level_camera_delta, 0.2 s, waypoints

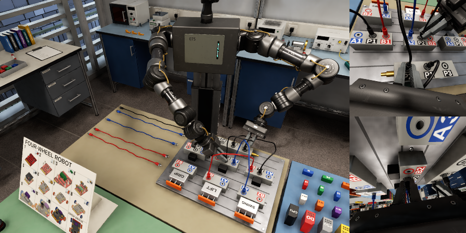R 199 869 764, 68 71 -18, 25 1 97, 12. L 319 871 833, -51 68 -53, -72 0 70, 13. Base. Camera 940, -3 62 78, 100 4 0

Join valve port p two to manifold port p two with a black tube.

R499520498502500504488 L501517498503501497487 B500500500
